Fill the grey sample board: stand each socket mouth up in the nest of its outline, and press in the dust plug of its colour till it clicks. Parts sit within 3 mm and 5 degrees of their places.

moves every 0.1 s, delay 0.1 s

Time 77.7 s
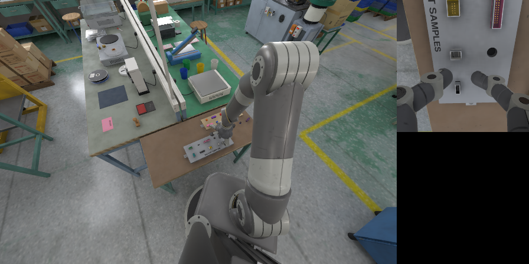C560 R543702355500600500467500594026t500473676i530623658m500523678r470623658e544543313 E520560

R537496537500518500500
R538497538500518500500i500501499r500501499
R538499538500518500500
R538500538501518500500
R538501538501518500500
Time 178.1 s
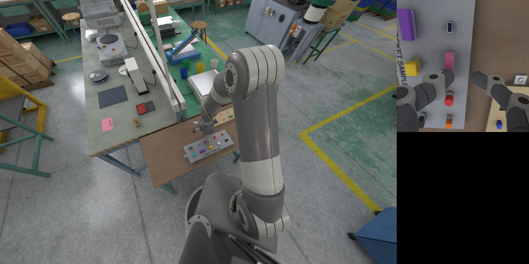C560 R513701360500600500457500590023t500476676i530625657m500522678r470624657e530546313 E520560

R501506499
R500508500
R500511500
R500513500
Rt500497502
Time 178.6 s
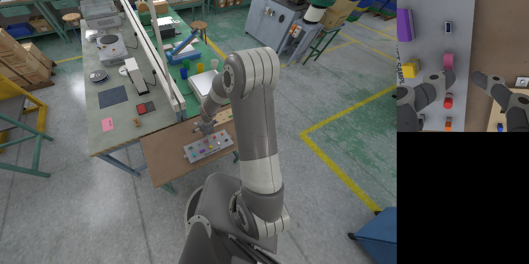C560 R513703360500600499457501590021t500478674i530625657m500522678r470624657e529548316 E520560

hold
Rt500496503
Rt500496504
R500507500t500495504
R500498500t500495504
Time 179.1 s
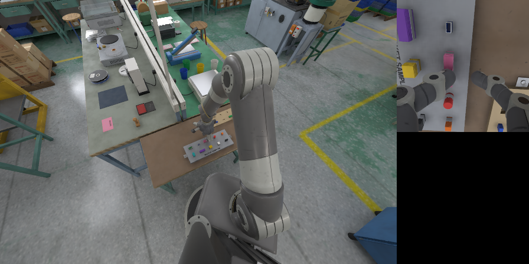C560 R513703360501600498457502590021t500477675i530625657m500522678r470624657e529548316 E520560

R502492502
R506491508t500497502
R510492516t500501499
R515495524t500503498
R520498531
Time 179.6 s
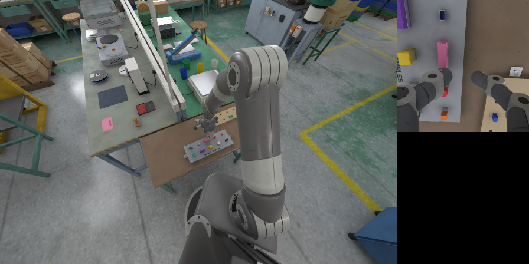C560 R516699365500600500457500590025t500473677i530625657m500522678r470624657e532546314 E520560

R525499537
R527500541
R527501542
R526503540
R523504534
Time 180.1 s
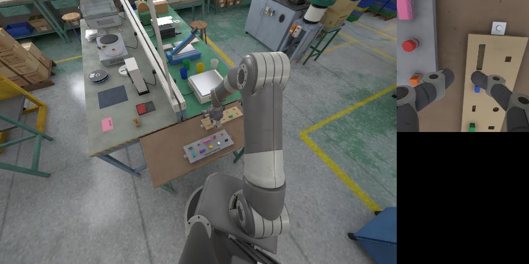C560 R530699386500600499457501590023t500476676i530625657m500522678r470624657e541553322 E520560

R518505527
R512506518
R507506511
hold
hold
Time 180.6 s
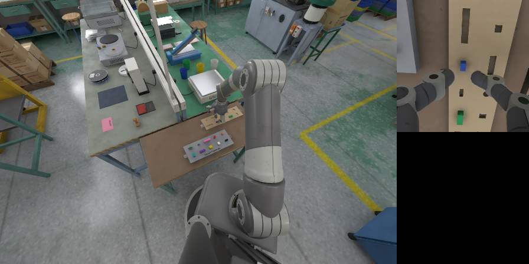C560 R538702397500600499457500590023t500476676i530625657m500522678r470624657e545562329 E520560

hold
R500500500
R500501500t500503500m500498500
R500509500t500505500m500495500
R500518500t500505500
R500521500t500505500m500495500
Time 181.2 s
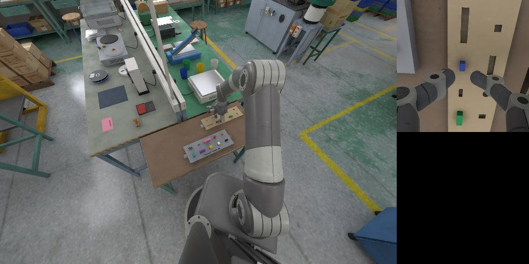C560 R538703397500600500457500590019t500478676i530625657m500520678r470624657e545563330 E520560

R500517500t500505500m500495500
R500509499t500505500m500495500
R500503500t500505500m500495500
Rt500501500m500499500
Rt500503499i500499501m500495498r500499501
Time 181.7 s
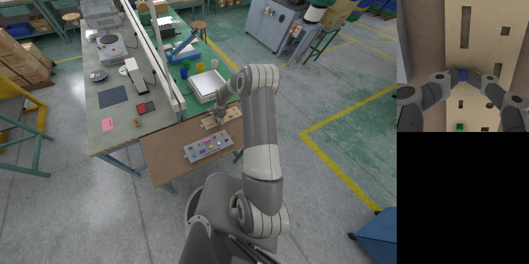C560 R538710397500600500457500590007t500484676i530625657m500514678r470624657e545567333 E520560

Rt500506497i500496503m500491496r500496504
Rt500508497i500492507m500488495r500493506
Ri500493506m500489495r500492506
Ri500492506r500492506
R500501501i500491506r500492506
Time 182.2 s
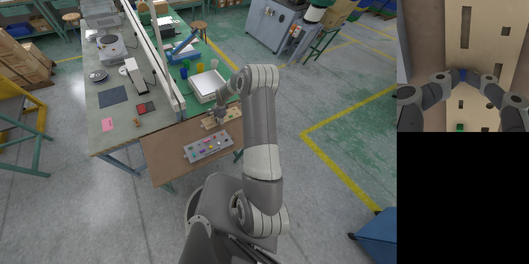C560 R538710397500600500457500590004t500485676i530618663m500512678r470618663e545567333 E520560

R500495500i500493505r500492505
R499487499i500492505r500492505
R493482490i500492505r500492505
R485482479r500492505
R478486470i500495502r500492504
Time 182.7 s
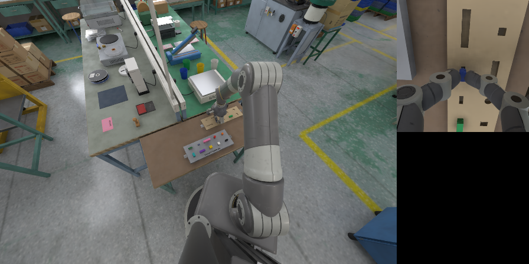C560 R536706395500600500457500590004t500485676i530605671m500512678r470606671e544563330 E520560

R474489463i500497502r500493504
R471492460i500496502r500494503
R470495460
R471497460
R471498460
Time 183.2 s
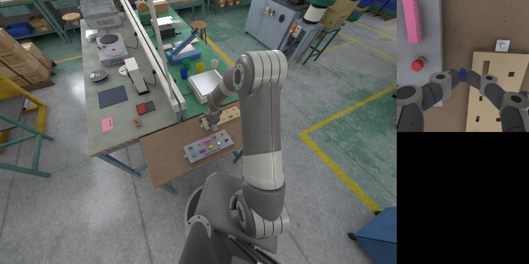C560 R522700376500600501457499590004t500485676i530599675m500512678r470596676e536551320 E520560

R471499459i500499500
R471501460
R474502464i500498500
R478504469i500498501
R485506479
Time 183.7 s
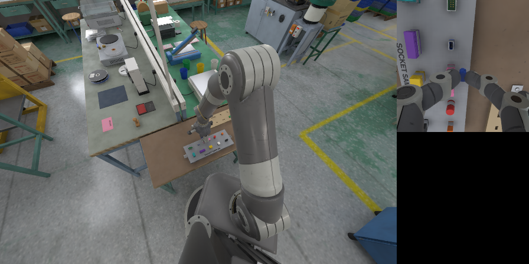C560 R506700354500600501457500590004t500485676i530596676m500512678r470595676e526544311 E520560

R491508488
R496506495
hold
hold
hold
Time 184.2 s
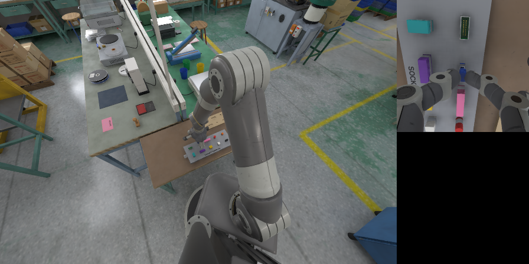C560 R502703348500600500457500590004t500485676i530595676m500512678r470595676e521545309 E520560

R500501500501500501500
R501503500502500501500
R501505500
R500507499
R500505500
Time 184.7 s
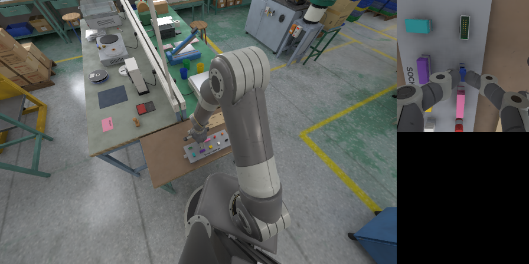C560 R502704348499600502457498590004t500485676i530595676m500512678r470595676e521545310 E520560

hold
hold
hold
Rt500506498m500492497
Rt500502499m500497499
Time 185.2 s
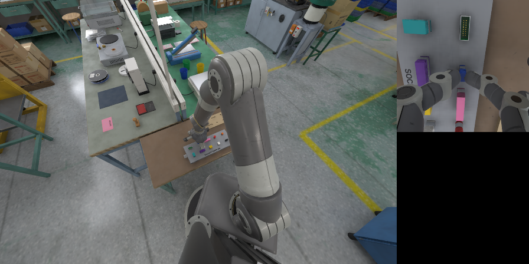C560 R502705348499600502457498590004t500485676i530595676m500512677r470595676e521546311 E520560

Rt500499500m500501500
Rt500498500m500502500
Rt500496500m500503500
Rt500495500m500504500
Rt500491500i500514492m500508500r500514492
Rt500493500i500517491m500507500r500519489
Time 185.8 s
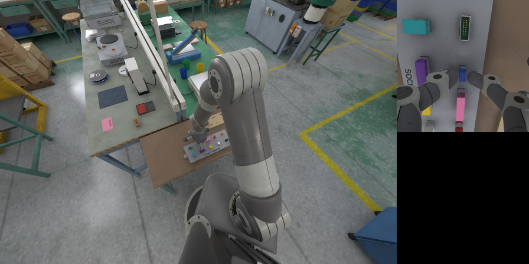C560 R502706348499600502457498590013t500480676i530595676m500517678r470595676e521546311 E520560

Ri500516490m500505500r500520488
Ri500516489m500503500r500516488
R500498500i500513490r500511491
R500490500499500500500r500507494
R499484502498500499500i500504497r500504497
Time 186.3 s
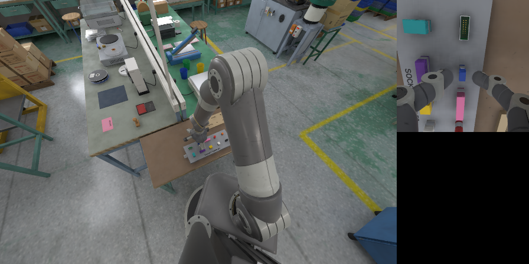C560 R502705348499600501457498590026t500474676i530622660m500524678r470622659e521546310 E520560

R495489511
R491498520
R493503515
R498504505
R500506499
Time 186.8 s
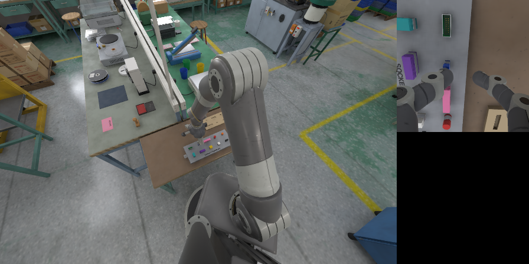C560 R499702353500600500457500590026t500474676i530624657m500524678r470625657e521546310 E520560

R500508499
R500511500
R500513500t500498501
hold
R500511500t500496503
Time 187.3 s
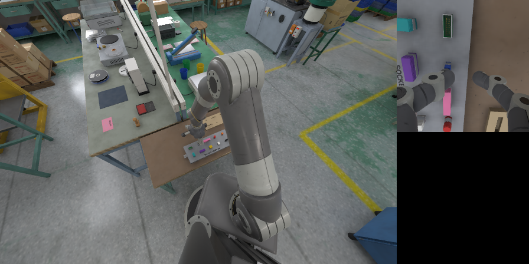C560 R499703354501600499457501590024t500477674i530624657m500524678r470624657e520548313 E520560

hold
Rt500495504
R500509500t500494504
R500501500
R501493501t500494504
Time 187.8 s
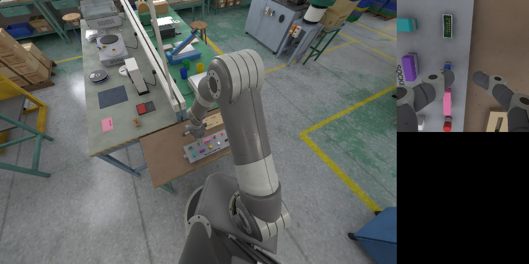C560 R499703354501600498457502590025t500475675i530624657m500524678r470624657e520548313 E520560

R505489504
R512489509t500501500
R520493516t500503498e511498502
R527495523
R532496528
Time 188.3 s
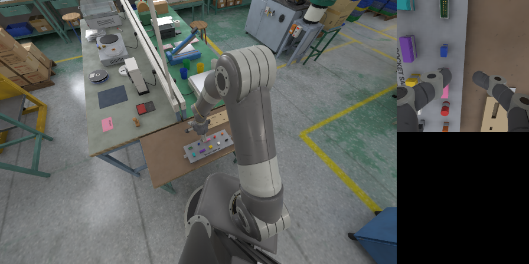C560 R504698358500600500457500590029t500472677i530624657m500524678r470624657e525545311 E520560

R537497531t500501499
R539498533
R538499533
R538499532
R538500532
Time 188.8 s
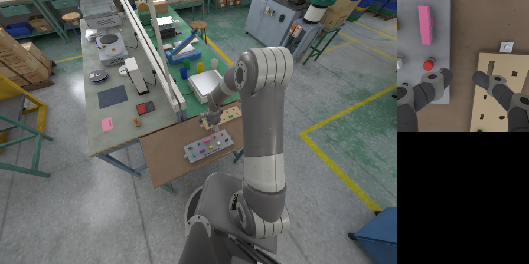C560 R526697376500600500457500590026t500474676i530624657m500524678r470624657e537548317 E520560

R538500533
R539501532
R539502532
R538503532
R538504533
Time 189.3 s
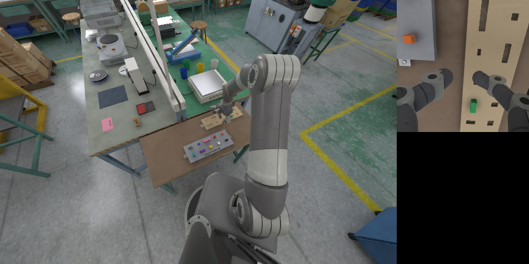C560 R547697394500600499457500590026t500474676i530624657m500524678r470624657e549556325 E520560

R537504532
R533505528
R527506523
R518507515
R511507509
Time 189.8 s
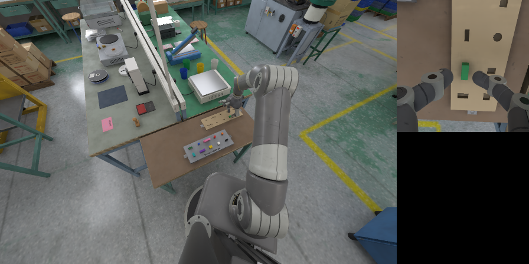C560 R565700409500600499457500590026t500474676i530624657m500524678r470624657e559568332 E520560

R505504504
R502502501
hold
R500500500
R500501500t500504500m500496500
R500510500500501500500t500505500
